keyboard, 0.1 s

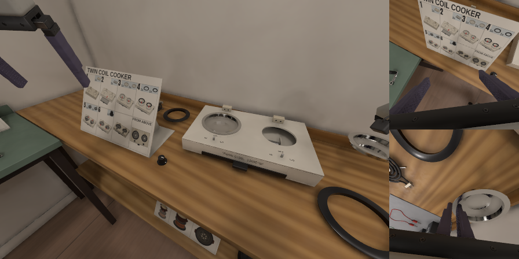R 581 304 264, 53 84 -1, -3 3 100, 11. L -337 112 338, -9 93 36, 99 4 13, 128. Base. Head 13 37. Camera 428, 0 61 80, 100 0 0

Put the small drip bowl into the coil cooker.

R> a18 r3 w10 q4 x11
